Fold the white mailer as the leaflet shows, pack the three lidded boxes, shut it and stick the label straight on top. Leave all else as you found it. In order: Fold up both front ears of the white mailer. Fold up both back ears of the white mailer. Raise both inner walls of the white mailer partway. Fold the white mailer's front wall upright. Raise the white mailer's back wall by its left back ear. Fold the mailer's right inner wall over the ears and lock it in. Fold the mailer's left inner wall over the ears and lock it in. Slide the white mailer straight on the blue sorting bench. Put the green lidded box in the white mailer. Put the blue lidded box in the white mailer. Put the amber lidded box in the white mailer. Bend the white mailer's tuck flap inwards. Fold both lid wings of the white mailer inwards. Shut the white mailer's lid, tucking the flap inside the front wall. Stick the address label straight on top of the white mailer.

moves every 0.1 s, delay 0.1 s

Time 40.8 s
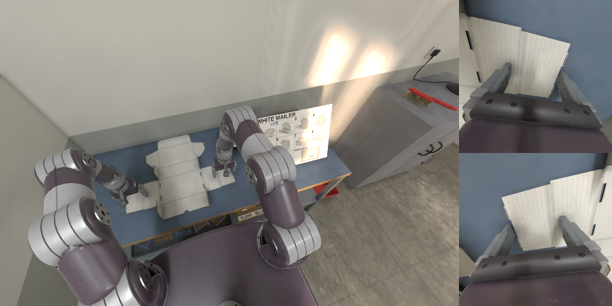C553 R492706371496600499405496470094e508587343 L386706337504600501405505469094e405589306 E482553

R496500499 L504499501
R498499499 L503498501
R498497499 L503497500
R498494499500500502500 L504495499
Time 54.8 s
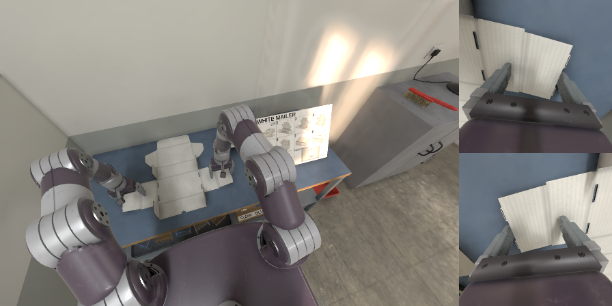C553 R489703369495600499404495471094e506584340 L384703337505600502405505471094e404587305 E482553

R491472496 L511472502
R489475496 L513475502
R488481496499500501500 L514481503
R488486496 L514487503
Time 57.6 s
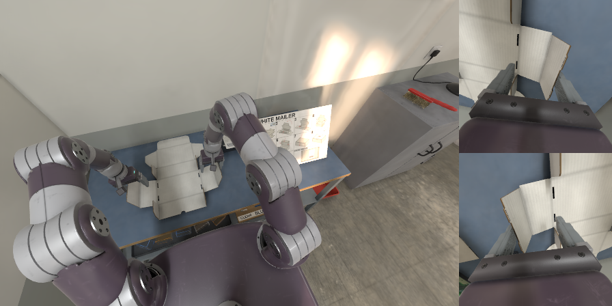C553 R476683365487599497405487471080e504569333 L397684341512599504405513471080e413572301 E482553

R469486490496500511500 L532486510503500488500
R468494490496500512492 L533493510503500488491
R468499490496500512500 L534499510503500488500
R469503490497500512493 L533503509504500488494
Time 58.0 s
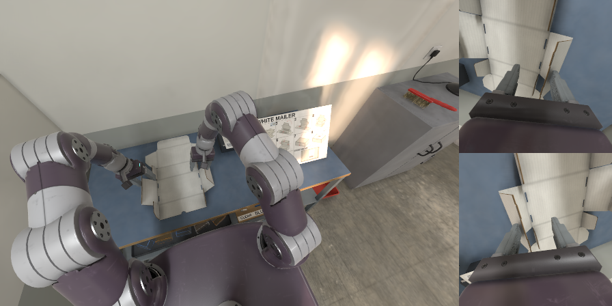C553 R462677361472596492408471473062e502567330 L410677346528596509408529472062e417569301 E482553

R471506491497500512500 L530506508504500488500
R476507492497500511500 L526507506503500489500
R486505495498500508500 L516505503502500493500
hold
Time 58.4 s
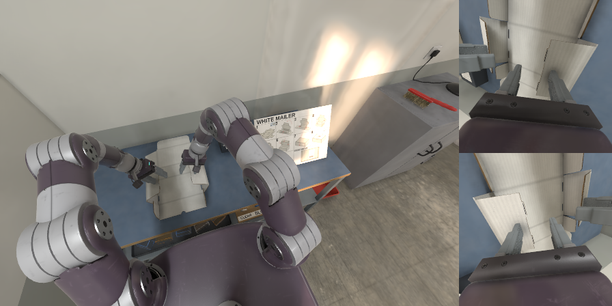C553 R449679357458590487414456474055e499572331 L423679350543589513415545474056e418573303 E482553

hold
hold
hold
R513489503501500494495 L489488496499500505494
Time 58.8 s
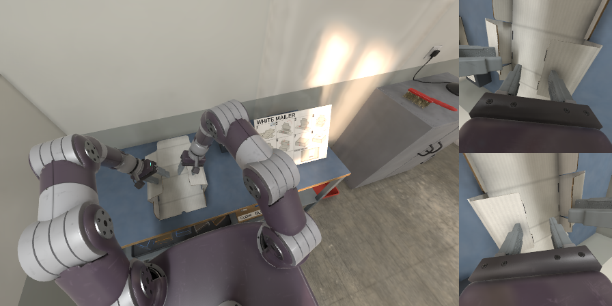C553 R448680357455588487416453475055e499573331 L424680350545588514415547474055e418574304 E482553

R526477506503500489500 L476477492497500511500
R534472508504500486500 L469472489496500514500
R534474506505497485500 L469473490496502515500
R519486493507486489500 L486486501501514511500
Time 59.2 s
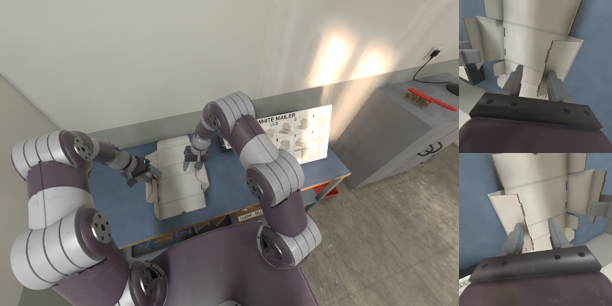C553 R457672360467594490410465473050e502565328 L415672347533594511410535473050e418566299 E482553

R501499477507473493500 L506501513506527506505
R493505469507467494500 L515508519508533504500
R492506468507466495503 L516508519508533503511
R493506467507466496500 L516510518509533502500
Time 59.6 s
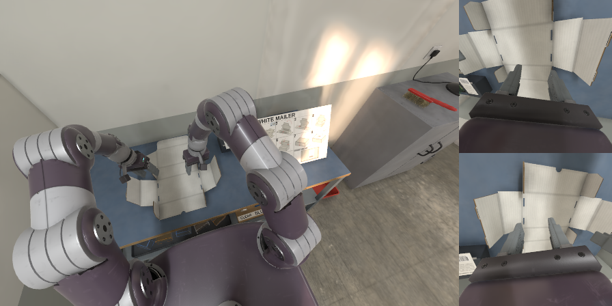C553 R460670352482598492422481441050e500560322 L414671351525596508403525506054e421566301 E482553

R493507467507466496503 L514513516510533502511
R493511469507466496500 L511518514510533503500
R494515472507466496500 L508521512509533503511
R496521478506467496500 L504523509509532503500
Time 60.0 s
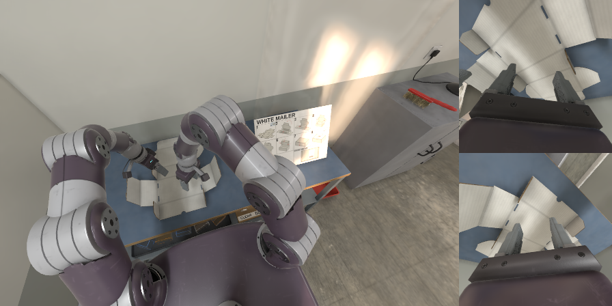C553 R457674339491600496462493408056e493560315 L420677359526596508419517556076e423573307 E482553

R498526483506466496504 L501525507510533503506
R499529488507467497500 L500525506510533502500
R499531491507469497500 L500525505509530502500
R500532492504480498500 L500526504506519502500
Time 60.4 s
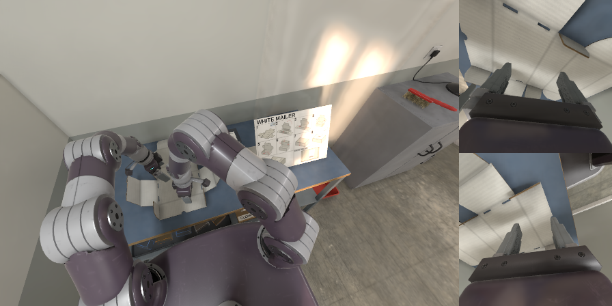C553 R456685331498600503512503401060e485566311 L421688362527596507456506589093e423583312 E482553

R501531493 L499525504
R501532493 L499526505
R501530493 L500524504
R501517496 L501514502
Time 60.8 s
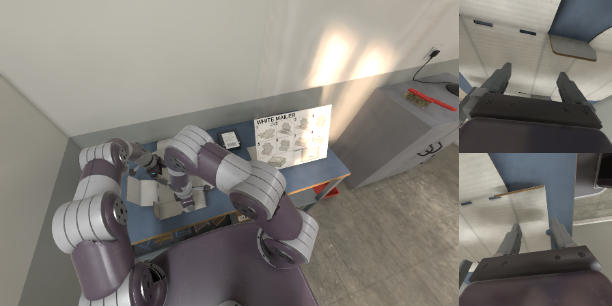C553 R455700328499600506529506405060e479577311 L420700365527596507472501596093e421594315 E482553

R501504498
hold
hold
R500502499502500501500 L501503500500500501500
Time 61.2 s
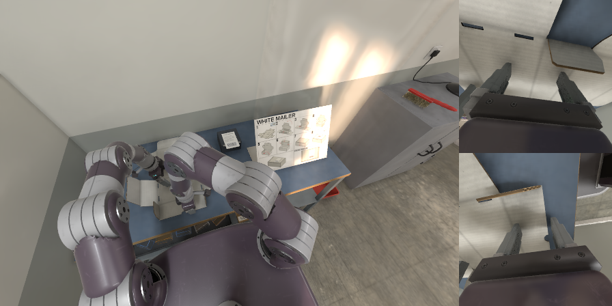C553 R455704327499600506529506404060e478581311 L420704365527596508471500596093e421597316 E482553

R499504499503500502500 L501507500
R500504499 L501508499
R500503500 L501506499
R500503501 L501505500
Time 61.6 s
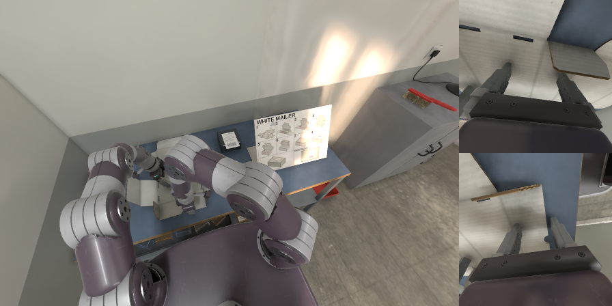C553 R455706327497600509529509405060e478583310 L420706365526596508471500596093e422599316 E482553

R500503502 L501507499
R500502505 L501509499
R499501507 L502511498
R498501509 L502513497
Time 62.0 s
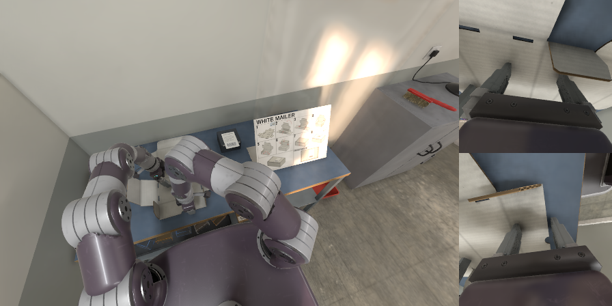C553 R454707329497600509529509405060e476584312 L420706366526596507471501596094e421601318 E482553

R497500509 L502513496
R498499507
R498497506 L503514496
R497493506
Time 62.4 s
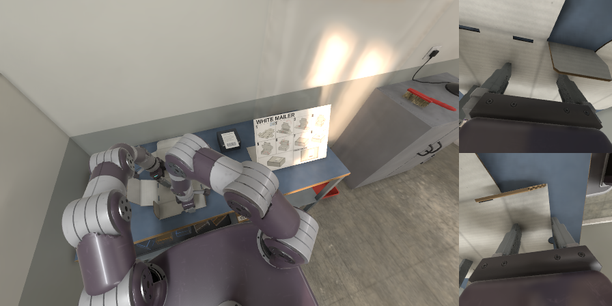C553 R454707331497600508529508405062e476584314 L420706367526596507471501596093e421601318 E482553

R497491505
R499497499
R501504493
R501506496
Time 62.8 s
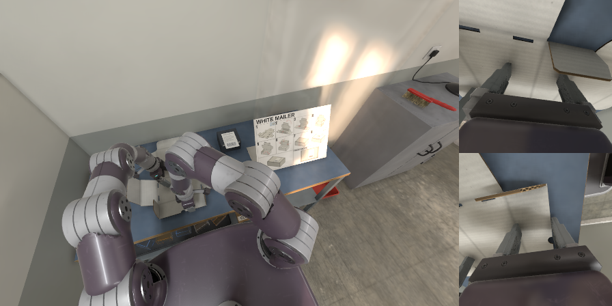C553 R454705330497600508529509405060e477583313 L420706366526596507471501596093e421601318 E482553

R499503502
R498501507
R497500509
R498498507
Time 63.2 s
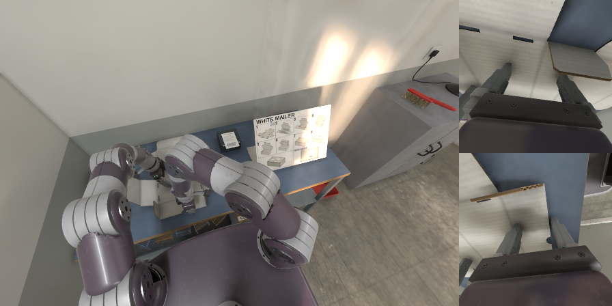C553 R454707330497600508529509405061e476584313 L420706366526596507471501596093e421601318 E482553

R498495506
R498492506
R497489507
R497485509
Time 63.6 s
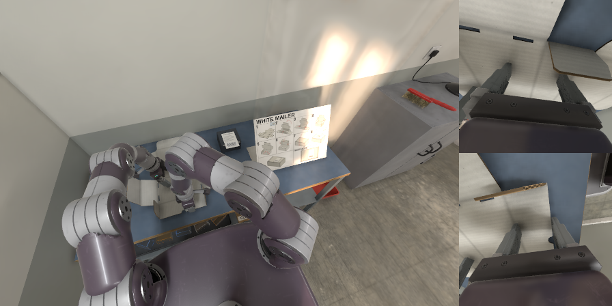C553 R454705331497600508529508405062e477583314 L420706367526596507470501596093e421601318 E482553

R496483511
R494481513 L503514495
R497482513
R496483514
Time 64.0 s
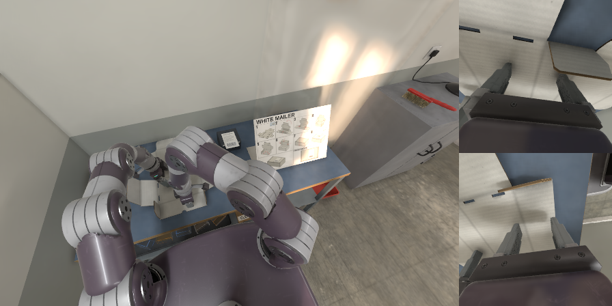C553 R452699334497600508529509405060e479578314 L420706366526596507470501595093e421600317 E482553

R496485514
R497491509
hold
hold
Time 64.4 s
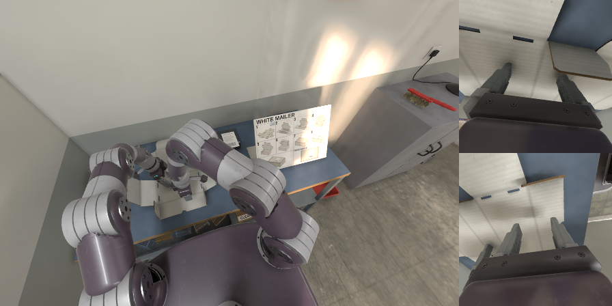C553 R451693339497600509529509405060e481575315 L420706366526596507470501595093e421600317 E482553

hold
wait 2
R499500501
R499501501
hold
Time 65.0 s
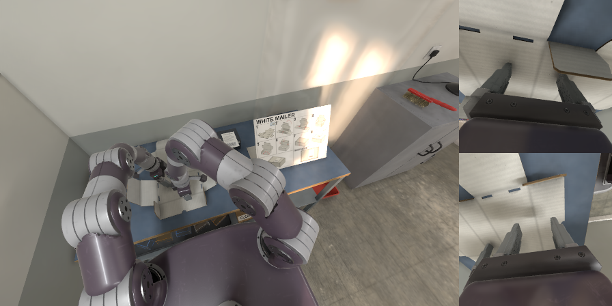C553 R451693339497600509529509405060e481575315 L420706366526596507470501595093e421600317 E482553

hold
hold
R504506486
R507514473500500499500
R507523473
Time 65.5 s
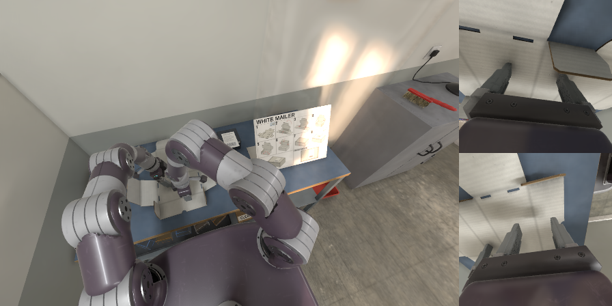C553 R452695335497600509529509405060e479576313 L420706366526596507470501595093e421600317 E482553

R506528479
R504519488
hold
hold
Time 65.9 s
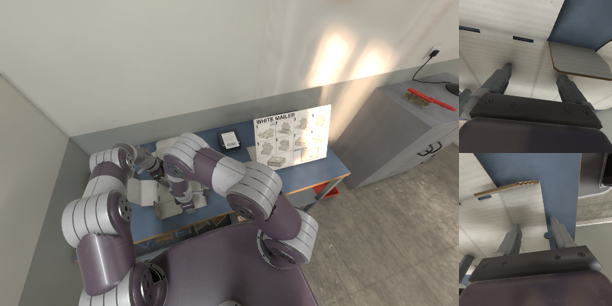C553 R454704328498600509529509405060e477581311 L420706366526596507470501595093e421600317 E482553

hold
hold
hold
R501503502499499500500 L502514498501500500500
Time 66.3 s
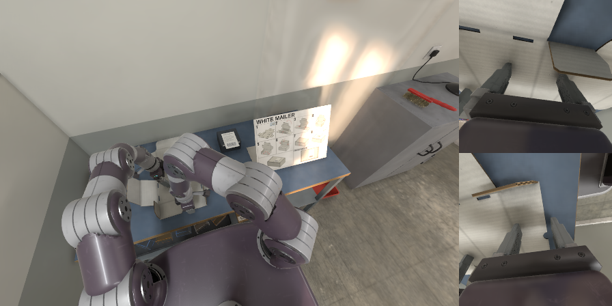C553 R454704328498600509529509405060e477581311 L420706366526596507470501595093e421600317 E482553

R502506503499498500500 L501514500501499500500
R501507503
R499505503
R499505503
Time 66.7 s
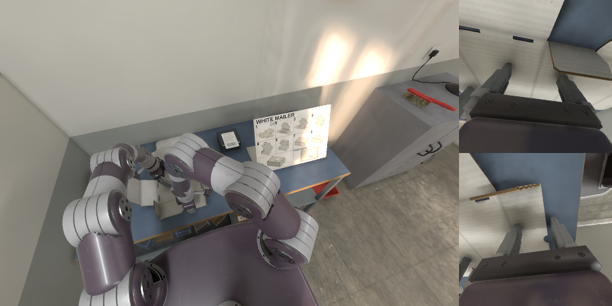C553 R454706329497600508531508405060e476583313 L419706367526596507470501595093e420601318 E482553

R499504504
R498502506
R497501508
R497501509 L501514498
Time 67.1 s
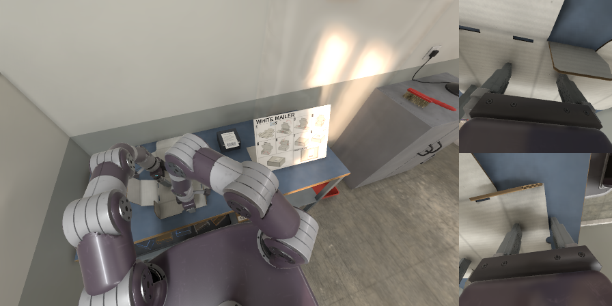C553 R454707331497600508530508405060e476584314 L419706367526596507470501595093e420601318 E482553

R497501509 L502514497
R497500508
R497498507
R497496507
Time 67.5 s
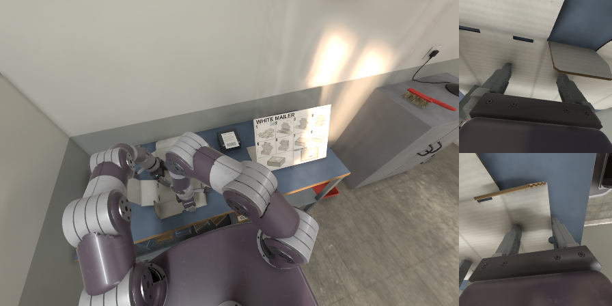C553 R454707332498600507531507405062e476585316 L419706367526596508469501595093e421601318 E482553

R496494506
R496493506
R496493505
R497498501
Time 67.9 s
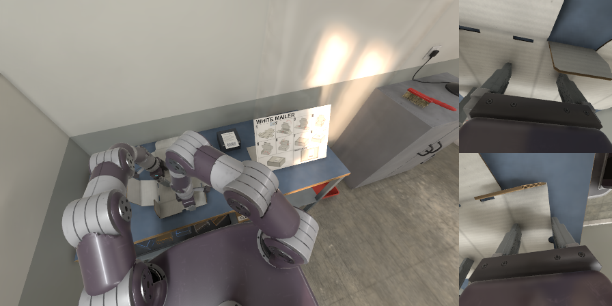C553 R454705332498600507531507405063e476583315 L419706367526596508469501595093e421601318 E482553

R499505497
R500506495
R501504495
R500502499
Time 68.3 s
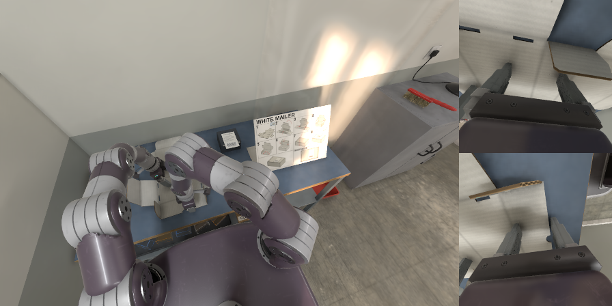C553 R454707330498600508531508405060e476584314 L419706366526596508469501595093e421601318 E482553

R499502504
R498501508
R497501509
R498498507
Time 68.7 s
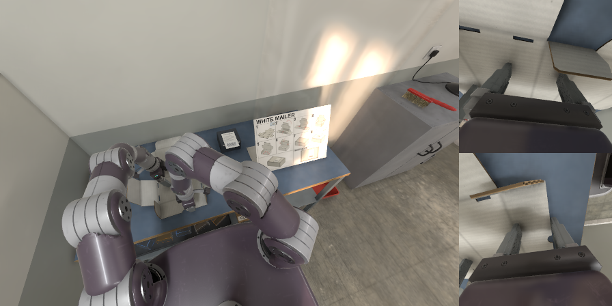C553 R454707331498600507531508405061e476584315 L419706367526596508469501595093e421601318 E482553

R498496507
R498492506
R497489506
R496486508
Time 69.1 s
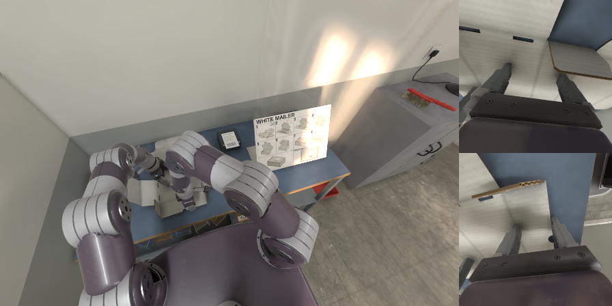C553 R454705332498600507531507405062e477583315 L419706367526596508468501595092e421601318 E482553

R496483510
R494481514
R496483513
R495483514
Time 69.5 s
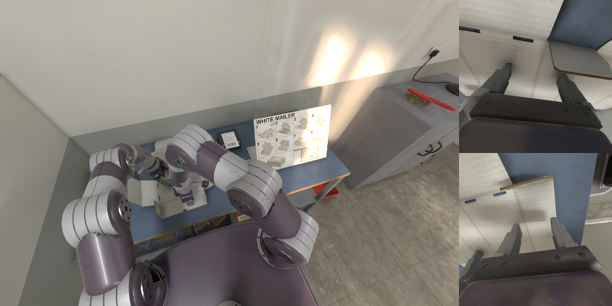C553 R452698336498600508531508405060e479578315 L419706366526596508468501595092e421601317 E482553

R496485514
R497491509
hold
hold
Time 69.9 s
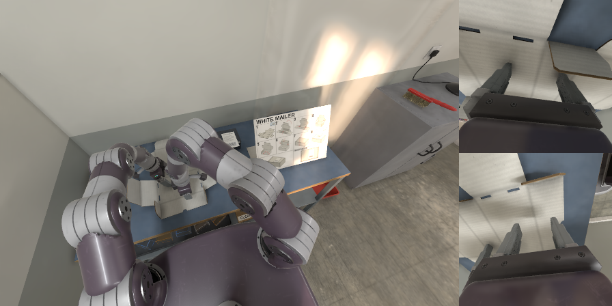C553 R451693340497600508531508405060e481575316 L419706366526596508468501595092e421601317 E482553

hold
R505507487
R509515474501500500500
R509524473
R507528479
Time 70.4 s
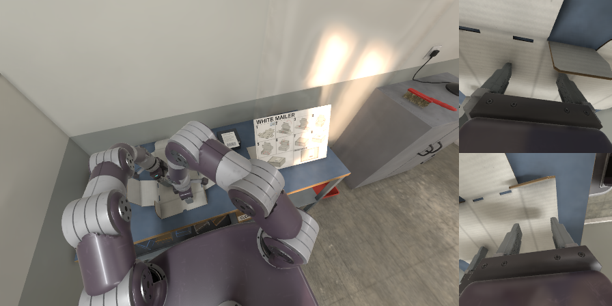C553 R453696335498600509531509405060e479576314 L419706366526596508468501595092e421601317 E482553

R504519489
R501506497
hold
hold
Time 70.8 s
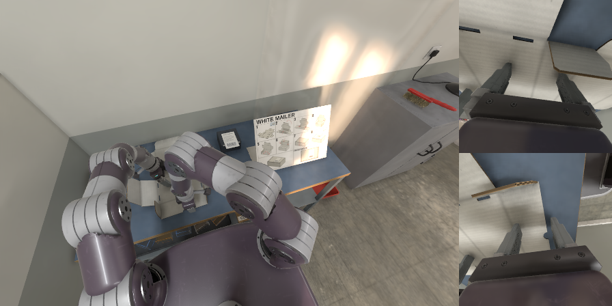C553 R455704329497600509531509405060e477581312 L419706367526596508468501595092e421601318 E482553

R501503502499498500500 L502514498501499500500
R502506503499497500500 L500514500501498500500
R501506503 L500514501
R500505503500499500500
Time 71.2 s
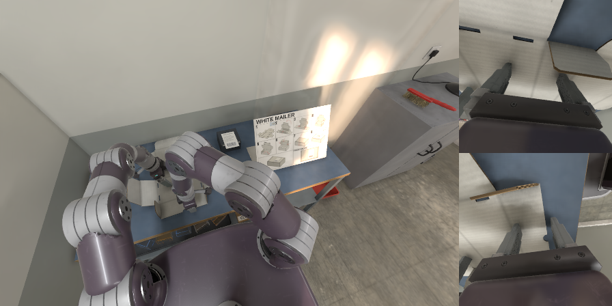C553 R455705330497600508533508406060e476582314 L419706367525596508468501595093e420601318 E482553

R499505504
R498504504
R497502506 L501514500
R496502508
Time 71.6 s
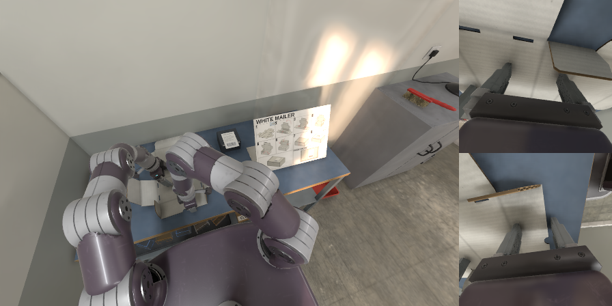C553 R455707331497600508534508406061e476584315 L419706367525596508468501595093e420601318 E482553

R496501510 L501514498
R497501510 L502514497
R497500508
R497498507
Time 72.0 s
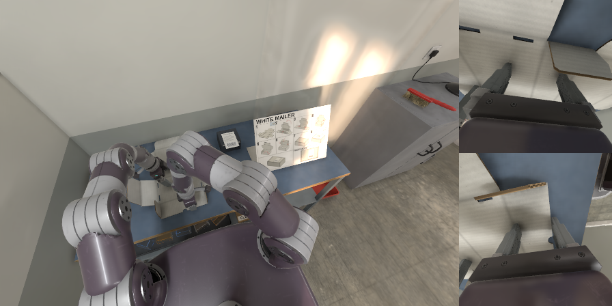C553 R455707333498600507533507406062e476584317 L419706367525596508467501594093e421601318 E482553

R497496506
R496494506
R496493506
R496493505
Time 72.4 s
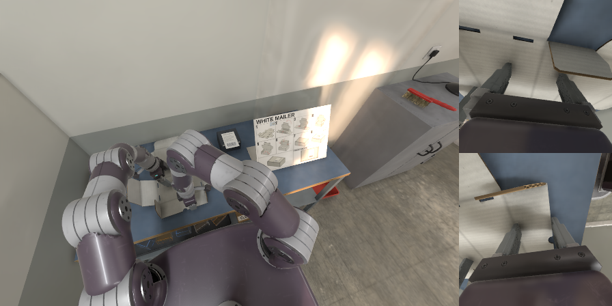C553 R455706333498600507534507406062e477584317 L419706367525596508467501594093e421601318 E482553

R497499501
R499505496
R500506494
R501504495
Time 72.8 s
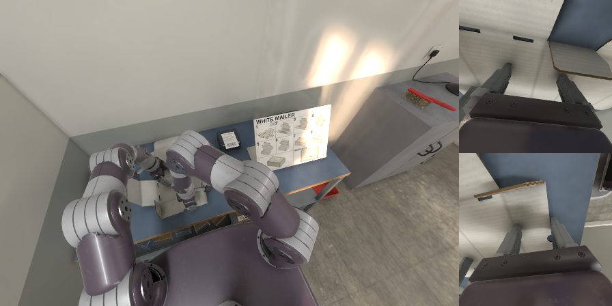C553 R455706332497600508534508406060e477583315 L419706367525596508467501594093e421601318 E482553

R500502500
R499502504
R498501507
R497501510
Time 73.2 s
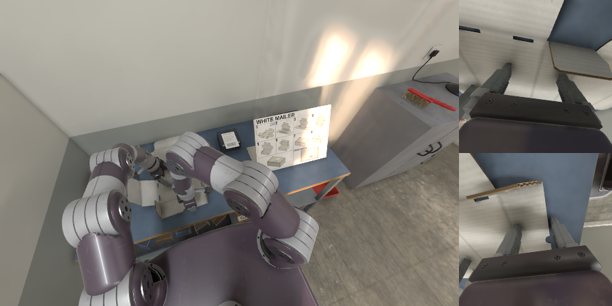C553 R455707332497600508533508406060e476584315 L419706367525596508467501594093e421601318 E482553

R497499508
R498496506
R498492506501500501500
R497489506
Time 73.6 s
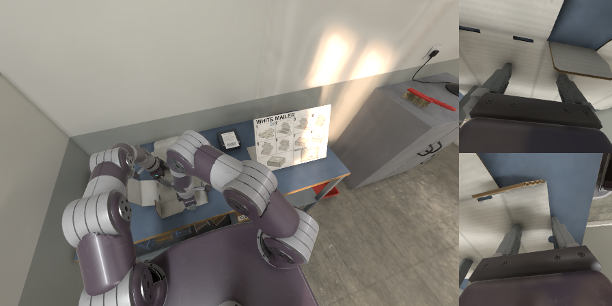C553 R454706333498600507534507406062e476584317 L419706367525596508466501594093e421601318 E482553

R496486508
R496483510
R494481513
R495482514
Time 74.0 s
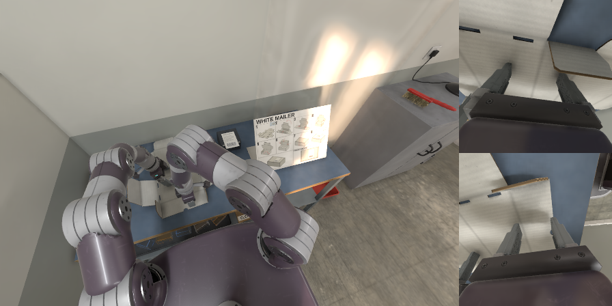C553 R453700336497600507534508406060e478580316 L419706367525596508466501594093e421601318 E482553

R495483514
R495485514
R497491510
hold
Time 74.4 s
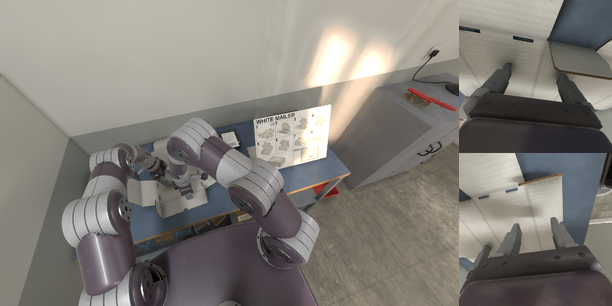C553 R451693341497600508533508406060e481575317 L419706367525596508466501594093e421601318 E482553

hold
hold
R491504487
R483509475500499500500 L503514495500501499500
R480514473
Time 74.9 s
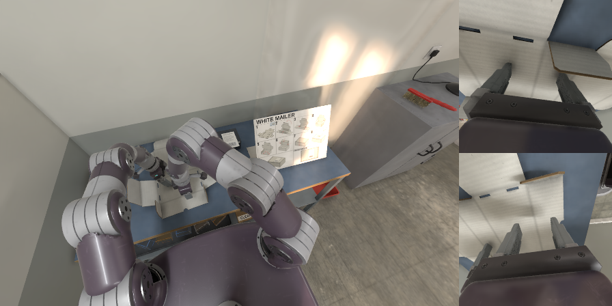C553 R450694339497600508533508406060e479576316 L419706367525596508466501594093e420600317 E482553

R481518475500499500500
R483522477
R485523480500499500500 L503515494499501499500
R490518488
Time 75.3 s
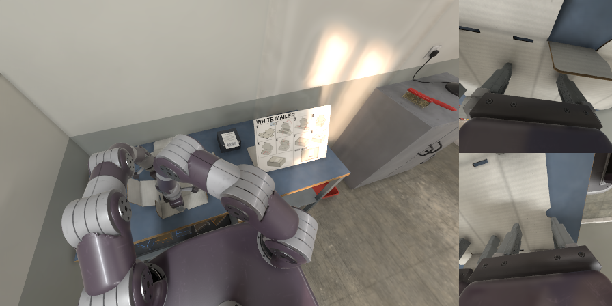C553 R442701328497600508535509407060e472582310 L419706367526596508466501594093e421601318 E482553

R496510497
R500506501 L504515494498501499500
R500504502
R500503502
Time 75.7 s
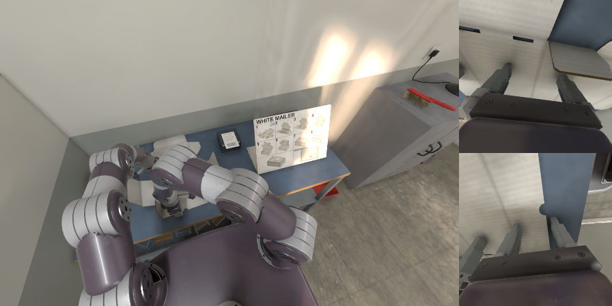C553 R439707325497600508536509407060e469588308 L419706367526596508466501594093e420601318 E482553

hold
hold
R499502504
R498501507
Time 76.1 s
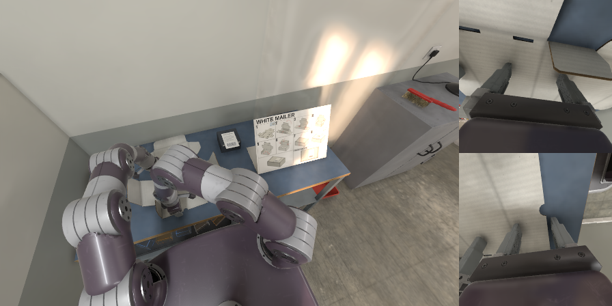C553 R439707325497600508536508407060e469588309 L419706367526596508466501594093e420601318 E482553

R497501510
R497501509
R497501508
R497500509
